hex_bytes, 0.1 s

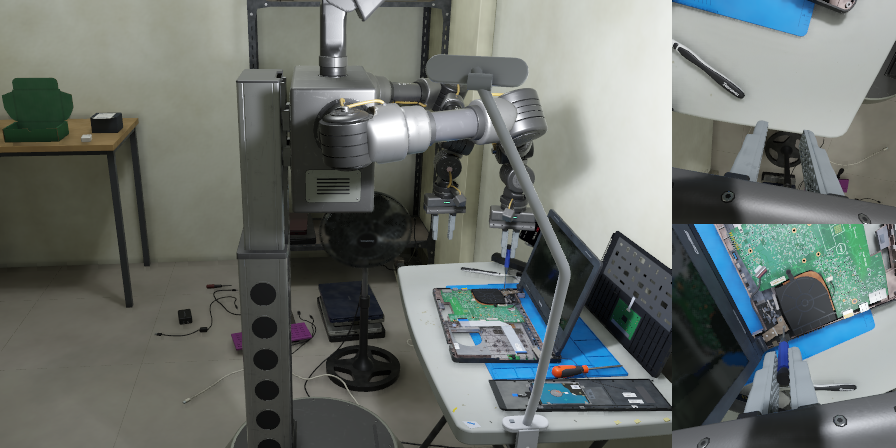R 453 668 1534, 0 100 0, -99 0 17, 11. L 308 688 1702, 0 100 0, -100 0 -8, 33. Base. Camera 803, 0 36 93, 100 -1 0

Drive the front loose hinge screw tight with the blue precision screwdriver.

7FE7FF8067FD80156FFF6800800800800800800B2F800800800
